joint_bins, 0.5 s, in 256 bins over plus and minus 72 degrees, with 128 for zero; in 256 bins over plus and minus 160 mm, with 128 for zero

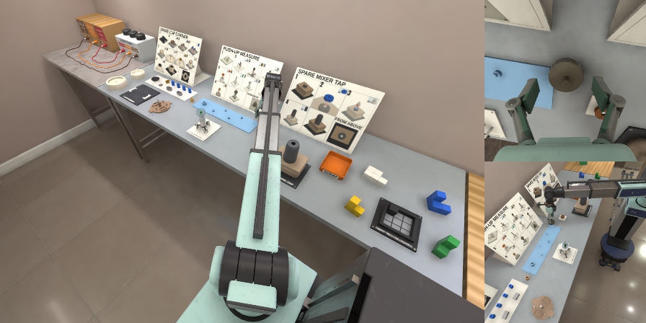R joints 61 92 172 161 6 -89 -162, 454 -696 45, 11 0 -99, -98 -18 -11, 80. Torso joints 575. Camera 2 108 742, 39 -53 -75, -80 -60 0

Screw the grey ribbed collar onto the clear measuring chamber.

128 126 128 128 128 130 129 211 128
